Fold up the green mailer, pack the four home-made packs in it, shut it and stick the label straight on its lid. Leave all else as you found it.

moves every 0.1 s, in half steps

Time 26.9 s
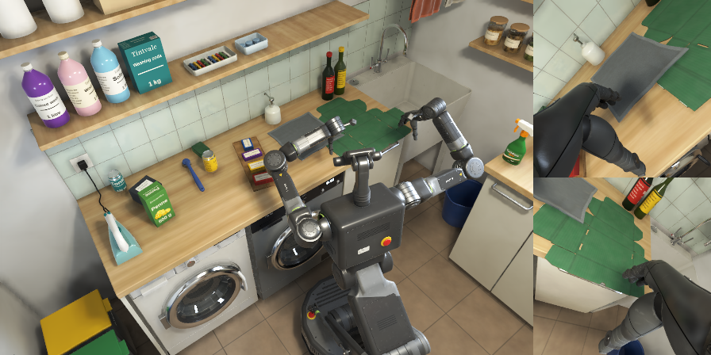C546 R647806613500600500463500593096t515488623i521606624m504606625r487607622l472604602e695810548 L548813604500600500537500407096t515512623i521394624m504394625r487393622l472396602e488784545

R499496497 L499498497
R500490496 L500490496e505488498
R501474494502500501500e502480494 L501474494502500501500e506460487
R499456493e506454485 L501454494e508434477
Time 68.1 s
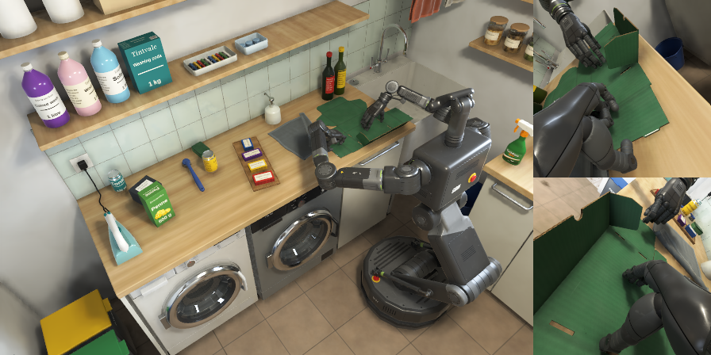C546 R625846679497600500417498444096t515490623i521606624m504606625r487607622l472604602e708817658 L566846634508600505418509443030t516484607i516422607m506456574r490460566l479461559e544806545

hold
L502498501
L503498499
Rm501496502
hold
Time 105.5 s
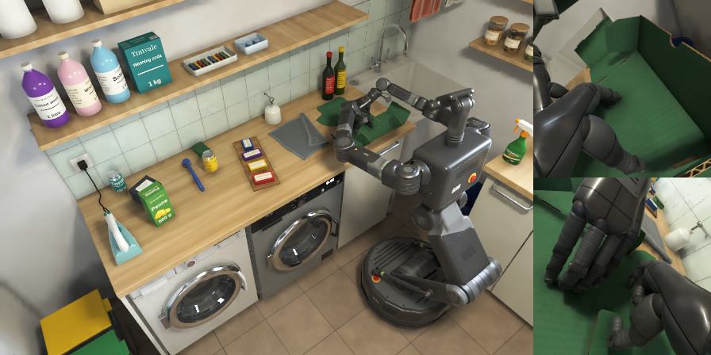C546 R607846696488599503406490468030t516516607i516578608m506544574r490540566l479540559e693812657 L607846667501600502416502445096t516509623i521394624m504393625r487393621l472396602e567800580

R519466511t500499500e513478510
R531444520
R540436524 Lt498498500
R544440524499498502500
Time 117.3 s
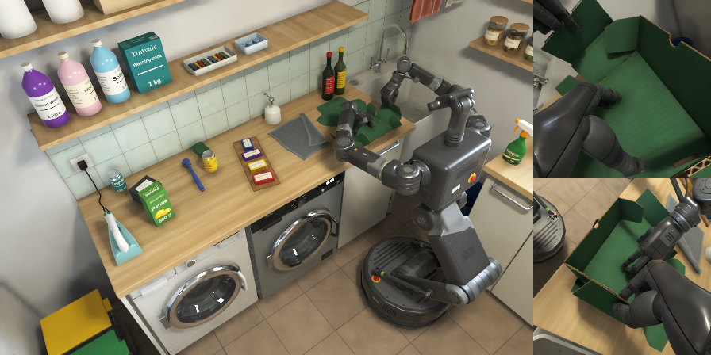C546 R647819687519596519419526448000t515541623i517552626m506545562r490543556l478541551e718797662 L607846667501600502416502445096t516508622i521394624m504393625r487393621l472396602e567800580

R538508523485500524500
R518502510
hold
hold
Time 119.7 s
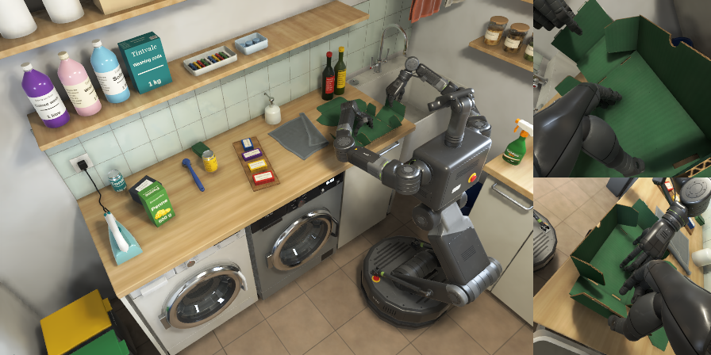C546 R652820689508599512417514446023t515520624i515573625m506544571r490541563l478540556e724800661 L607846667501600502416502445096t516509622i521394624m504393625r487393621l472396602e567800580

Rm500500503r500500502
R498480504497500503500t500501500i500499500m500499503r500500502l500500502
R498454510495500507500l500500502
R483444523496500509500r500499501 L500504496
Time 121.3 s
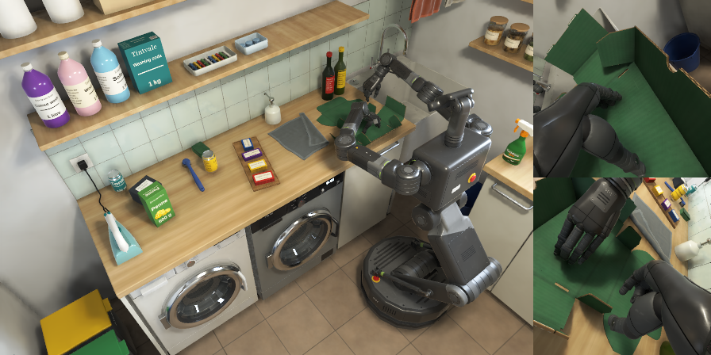C546 R624823710502599512417509445022t515521624i515573625m506543574r490540566l479539560e681785657 L618846667497600508417501444096t515512623i521394624m504395624r488393621l472396602e568799581

R500502500t500503500i500497500 Lm501497502
R501512498t500505500i500495500
R501524498t500505500i500495500 Lm500496501
R503532499t500505500i500495500 Lm500496501
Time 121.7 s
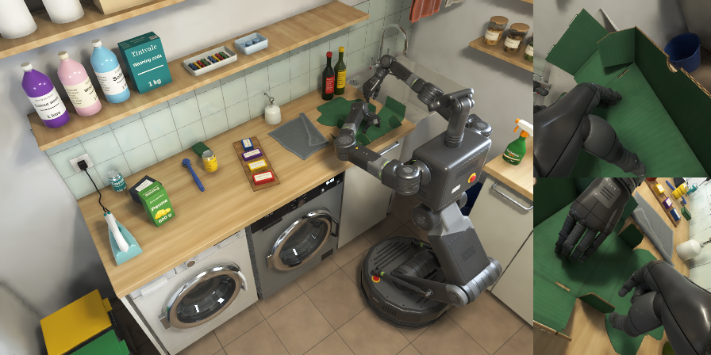C546 R624827709502599512417509446015t515526624i515568625m506543574r490540566l479539560e682787658 L617846667497600508417502444096t515512623i521394624m504395625r488393621l472396602e568799581

R500534500t500504500i500495500 Lm500496501
R500534500t500504500i500495500 Lm500495501
R501532498t500504500i500495500
R503520499t500504500i501494500 Lm500494501
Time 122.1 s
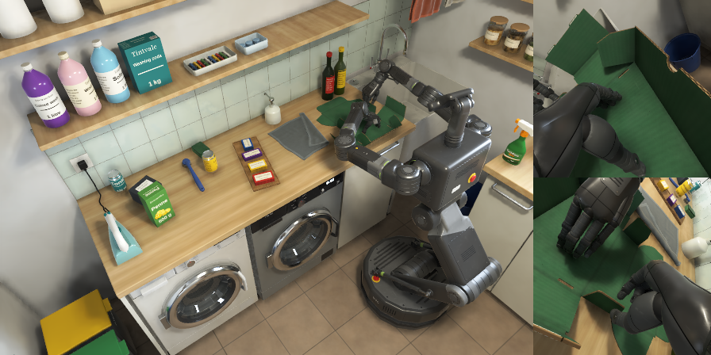C546 R624833709503599512417509445007t515531624i515562626m506543574r490540566l479539560e684792658 L617846667497600508417502444096t515512623i521394624m504395625r488393621l472396602e568799581

Rt500504500i501494500
Rt500505500i501494500 Lm500494501
Rt500505500i501494500 Lm500493500
Rt500505500i501494500
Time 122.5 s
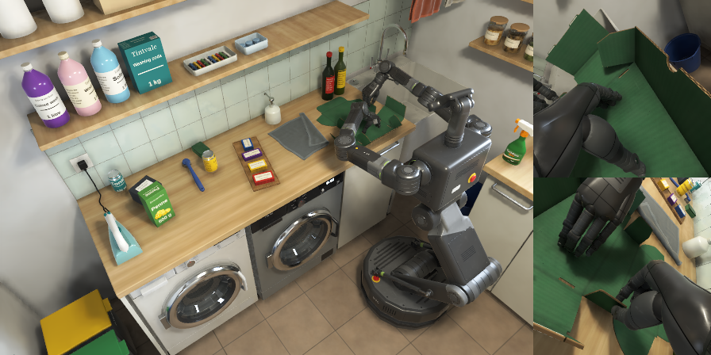C546 R624834709502599512417509446000t515536625i517555626m506543574r490540566l479539560e684793658 L617846667497600508417502444096t515512623i521394624m504395626r488393621l472396602e568799581

Rt500505500i500495500
R504494495502500501500t500503500 Lm500493500
R507490490504500502500t501513495i502486494m500500499r500500499l500501499e543514512
R512486483503500503500t503526488i505474487m500500497r500500497l500500497 Lm500492500
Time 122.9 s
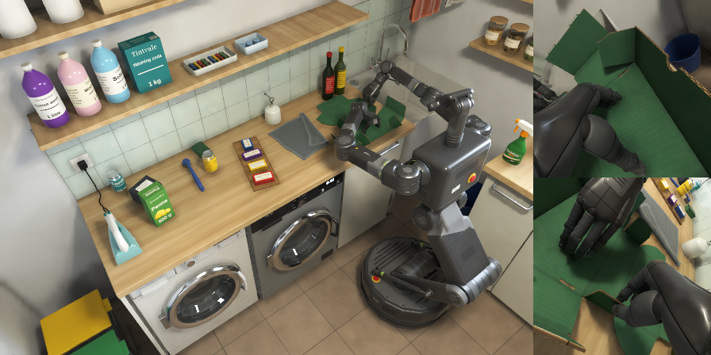C546 R624833708502599514416509446000t515539625i517552625m506543573r490540565l479539559e688794659 L617846667497600508417502444096t515512623i521394624m504394626r488393621l472396602e568799581

R516486479503500503500t505535481i508465479
R518486473505500504500m500500497r500500497l501500497 Lt500501500
R520488469505500504500m500500497r500500497
R521492468505500504500m500500497l501501498
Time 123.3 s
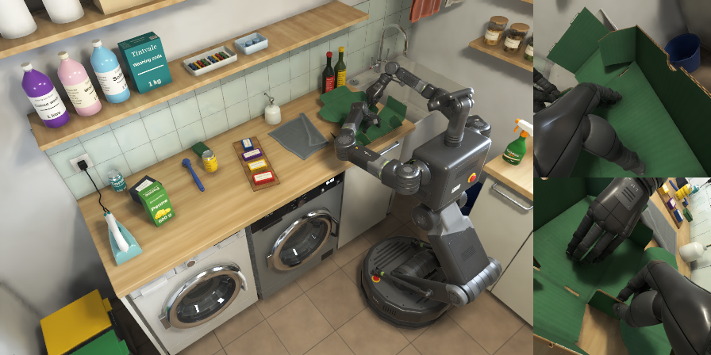C546 R627831704500599517416509446000t515540624i517551625m506544570r490540562l479539556e700799662 L618846668497600508417502444096t515511623i521394624m505393626r488393621l472396602e568799581

R520496465505500504500m500500497r500500497l500500498 Lm498494499
R520500465504500502500 Lt501502499
R521506466504498502500i508465479m500500497r500501497l500500498 Lm497495500
R521510466504498502500 Lt501502499m498498500
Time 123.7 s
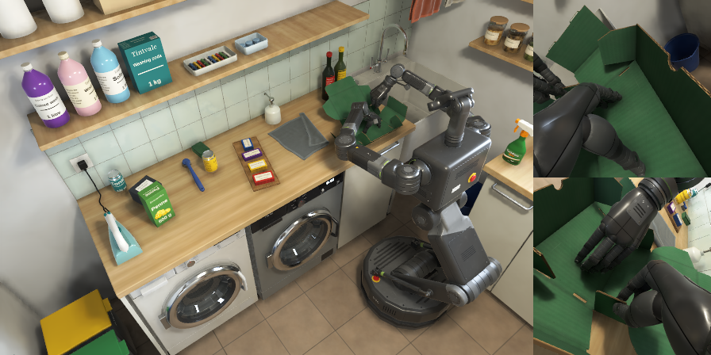C546 R631830698496597522416509447000t515541624i516552626m506544566r490540558l479539553e710803662 L618847668497600507417501445096t515512623i521394624m504388624r488393621l472396602e568799582

R521514466504500502500t505532483i508464478m500500497l500501498 Lm498501501
R521520466502500501500m500501498r499501498 Lm498502501
R520524469501500503500 Lm499504502
R518528473502498501500 Lm499505502
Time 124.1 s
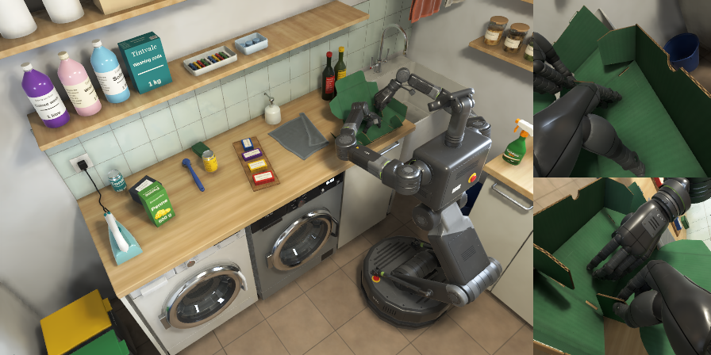C546 R634832693494597525415508447000t515541624i516552626m506544564r490541556l479540552e719807661 L618847667497600507417501445096t515512623i521394624m503388624r488393621l472396602e569799582

R517530477502500501500t504531483m500501499r500502499l500501499 Lm499506502
R513532480503500499500 Lm499507502
R511532485502500501500 Lt502502499m500508502
R507532490 Lt502504499m500509503
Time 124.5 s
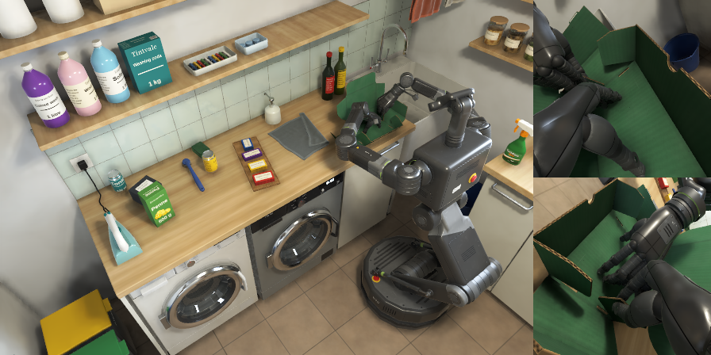C546 R637836688491596528415507447000t516541623i516552626m506545563r490543556l478541551e725810659 L618847667497600507417501445096t515513622i521394624m503389624r488393621l472396602e569799582

R505530493 Lt501505498m500510503
R503524499499500497500 Lt501506498
Lm501511503
Lt500498501m501512503
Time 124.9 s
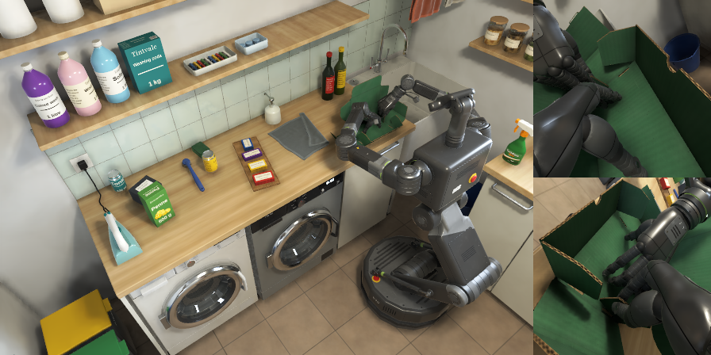C546 R638838687491596528415507447000t517541623i516552626m506545563r490543556l478541551e727811659 L618847667497600508417502445096t516519620i521394624m503389624r488393621l472396602e569799582

Lt499494502m501513503
Lt499494502m501514503
L493504497t500495502i500499500m502515503
L491480496t500496502m502516503
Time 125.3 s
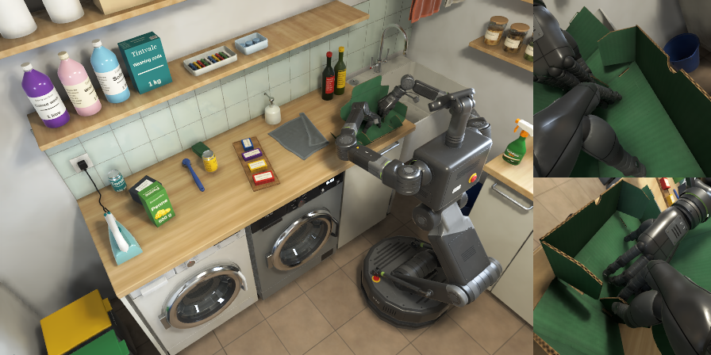C546 R638838687491596528415507447000t517541623i516552626m506545563r490543556l478541551e727811659 L618846667496600507417501445096t515513623i521394624m504393626r488393621l472396602e569799582

Rt501531484 L490452493
L488422493m500504501
L484406487t500501500i500499500m499493499e490446493
R499510502501500498500 L474404480501500498500m499490498e480448485
